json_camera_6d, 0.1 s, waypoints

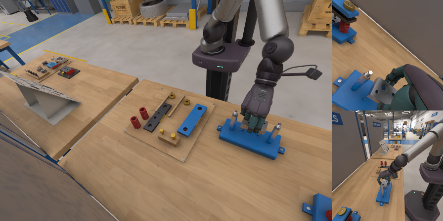R 309 45 536, 16 67 73, -53 68 -51, 40, tips 15 20 124, 23 74 125, 6 75 125, -10 43 56, -22 42 51. Base. Camera 575, -17 -66 -73
{"arm": {"position": [0.309, 0.045, 0.536], "rotation": [0.834, 0.305, -0.460, -0.529, 0.681, -0.507], "gripper": 0.040, "thumb": [0.015, 0.020, 0.124], "index": [0.023, 0.074, 0.125], "middle": [0.006, 0.075, 0.125], "ring": [-0.010, 0.043, 0.056], "little": [-0.022, 0.042, 0.051]}, "base": [0.000, 0.000, 0.000]}

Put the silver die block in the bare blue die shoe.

{"arm": {"position": [0.315, 0.069, 0.565], "rotation": [0.834, 0.305, -0.459, -0.528, 0.681, -0.507], "gripper": 0.025, "thumb": [0.018, 0.053, 0.113], "index": [0.022, 0.055, 0.121], "middle": [0.006, 0.057, 0.120], "ring": [-0.010, 0.041, 0.057], "little": [-0.021, 0.041, 0.052]}, "base": [0.000, 0.000, 0.000]}
